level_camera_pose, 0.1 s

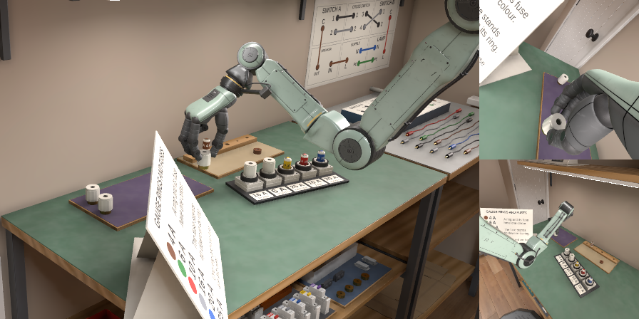R -42 579 1432, -1 100 0, -89 -1 -45, 25, tips 19 33 148, 31 77 150, 8 78 149, -13 51 67. Base. Camera 723, 3 38 92, 100 -8 0
R490645608499600500411499455025t500500500i500500500m500500500r500500500 B500500500

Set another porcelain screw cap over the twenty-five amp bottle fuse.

R500645616500600500409500458010t502518495i498490497m500492497
